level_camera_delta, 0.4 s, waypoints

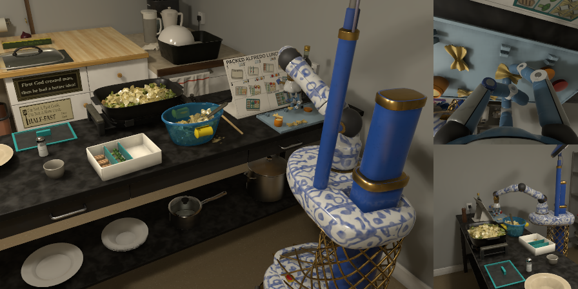R 403 812 1825, 9 100 1, 97 -9 22, 25, tips 0 29 102, 15 7 148, -13 10 146. Base. Camera 1690, 1 50 87, 100 -2 0

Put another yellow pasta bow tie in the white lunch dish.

R482415490499522500495t500500501i496499499m501495500 B500500500
